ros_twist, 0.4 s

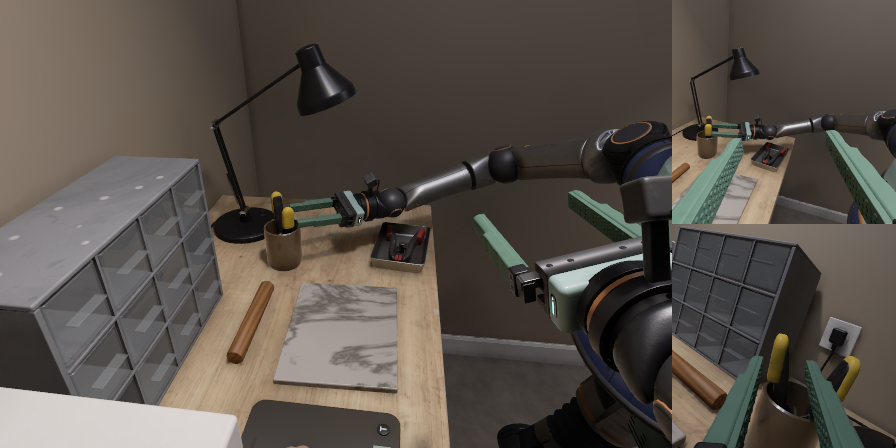R 677 -233 130, 84 53 9, 50 -83 25, 40. L 342 188 375, 19 -98 -7, -95 -21 23, 80. Camera 466 581 579, 14 -86 -49, -99 -15 -2

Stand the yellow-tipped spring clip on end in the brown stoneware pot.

right_twist: {linear: {x: -0.178, y: -0.081, z: 0.040}, angular: {x: 0.00, y: 0.00, z: 0.00}}
right_gripper: {position: 0.040}
left_twist: {linear: {x: 0.000, y: 0.000, z: 0.000}, angular: {x: 0.00, y: 0.00, z: 0.00}}
left_gripper: {position: 0.080}
